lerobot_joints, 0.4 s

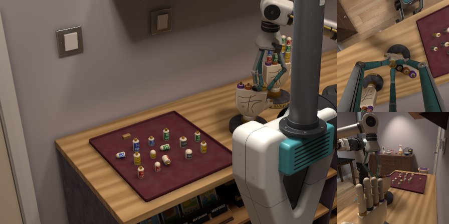R joints 103 78 -79 118 99 -105 7, 492 -427 177, 1 0 -100, 83 56 1, 19, tips 0 -17 199, 14 8 199, -13 7 199. Torso joints 265. Base. Camera -454 647 873, 71 -51 -49, -59 -81 -1
{"j1.pos": 103.2, "j2.pos": 77.9, "j3.pos": -78.6, "j4.pos": 117.7, "j5.pos": 98.9, "j6.pos": -104.7, "j7.pos": 6.9, "grip.pos": 11, "thumb_x.pos": 0.0, "thumb_y.pos": -16.8, "thumb_z.pos": 198.6, "index_x.pos": 13.8, "index_y.pos": 7.6, "index_z.pos": 198.8, "middle_x.pos": -13.4, "middle_y.pos": 7.2, "middle_z.pos": 199.1, "t1.pos": 265.5, "forward.pos": 0.0, "left.pos": 0.0, "turn_left.pos": 0.0}

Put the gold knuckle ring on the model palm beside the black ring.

{"j1.pos": 102.9, "j2.pos": 78.1, "j3.pos": -78.7, "j4.pos": 117.8, "j5.pos": 98.7, "j6.pos": -104.4, "j7.pos": 6.8, "grip.pos": 3, "thumb_x.pos": 0.0, "thumb_y.pos": -8.3, "thumb_z.pos": 196.5, "index_x.pos": 0.3, "index_y.pos": 0.1, "index_z.pos": 193.4, "middle_x.pos": 0.0, "middle_y.pos": 0.0, "middle_z.pos": 194.4, "t1.pos": 265.5, "forward.pos": 0.0, "left.pos": -0.1, "turn_left.pos": 0.0}
